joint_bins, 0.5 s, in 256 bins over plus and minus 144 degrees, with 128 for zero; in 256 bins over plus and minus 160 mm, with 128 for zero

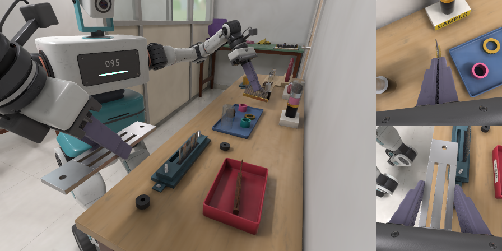R joints 97 43 -73 68 -54 103 -71, 495 -186 124, -20 58 -79, 95 33 0, 51. L joints 117 101 -90 121 -94 82 21, 421 469 83, 59 2 -81, 2 -100 0, 1. Torso joints 206. Base. Camera 813 -307 326, -63 63 -45, 70 72 2

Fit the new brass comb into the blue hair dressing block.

128 128 128 128 128 128 128 82 129 114 135 128 138 132 126 1 128 128 128 128
